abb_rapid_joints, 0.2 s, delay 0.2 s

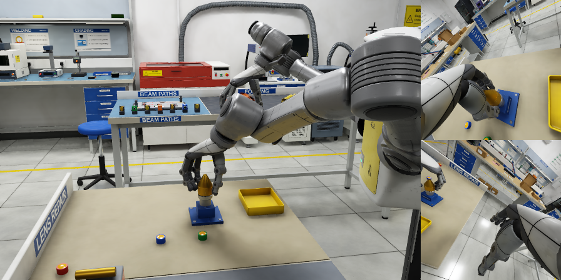R joints 100 61 -56 113 -94 90 -118, 509 -82 1043, 0 0 -100, 97 24 0, 104, tips 9 -10 133, 25 112 135, 7 113 135, -11 113 131. L joints 122 85 -124 134 71 -37 54, 567 250 906, 0 1 -100, -89 45 1, 41, tips 14 -22 134, 25 -79 135, 6 -80 135, -11 -80 131. Torso joints 524. Camera 395 1100 1282, 18 -94 -28, -98 -18 0
T_ROB_R: MoveAbsJ [99.8,61.2,-55.8,113.0,-94.2,89.7,-118.1], vmax, fine, tool0;
T_ROB_R: g_MoveTo 103.7;
T_ROB_R: Set_thumb [8.8,-10.0,133.1];
T_ROB_R: Set_index [24.9,112.3,134.9];
T_ROB_R: Set_middle [6.5,112.7,135.3];
T_ROB_R: Set_ring [-11.4,113.1,131.3];
T_ROB_L: MoveAbsJ [122.5,85.2,-124.4,134.2,71.5,-37.1,54.1], vmax, fine, tool0;
T_ROB_L: g_MoveTo 41.1;
T_ROB_L: Set_thumb [13.9,-22.0,134.1];
T_ROB_L: Set_index [24.8,-78.9,135.4];
T_ROB_L: Set_middle [6.0,-79.8,135.2];
T_ROB_L: Set_ring [-11.2,-79.7,131.4];
Set_torso [524.4];

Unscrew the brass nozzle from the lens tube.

T_ROB_R: MoveAbsJ [99.9,61.2,-55.8,112.9,-94.1,89.8,-118.2], vmax, fine, tool0;
T_ROB_L: MoveAbsJ [108.1,85.1,-101.3,120.3,120.5,-42.5,-19.3], vmax, fine, tool0;
T_ROB_L: Set_thumb [14.1,-21.5,134.1];
T_ROB_L: Set_index [24.6,-79.7,135.5];
Set_torso [523.6];
